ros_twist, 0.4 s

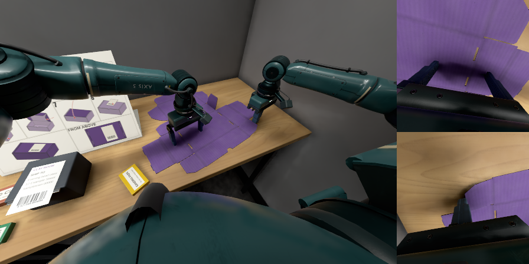R 432 -368 25, 0 -3 -100, -34 94 -2, 0. L 439 -78 15, 1 0 -100, -34 94 0, 110. Base. Head -16 48. Camera 103 -22 399, 65 -19 -74, -28 -96 0

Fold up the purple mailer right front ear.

right_twist: {linear: {x: -0.018, y: 0.056, z: 0.070}, angular: {x: 0.00, y: 0.00, z: 0.00}}
right_gripper: {position: 0.000}
left_twist: {linear: {x: 0.000, y: 0.000, z: 0.000}, angular: {x: 0.00, y: 0.00, z: 0.00}}
left_gripper: {position: 0.110}
cmd_vel: {linear: {x: 0.000, y: 0.000}, angular: {z: 0.000}}
head: {pan: 0.00, tilt: 0.00}
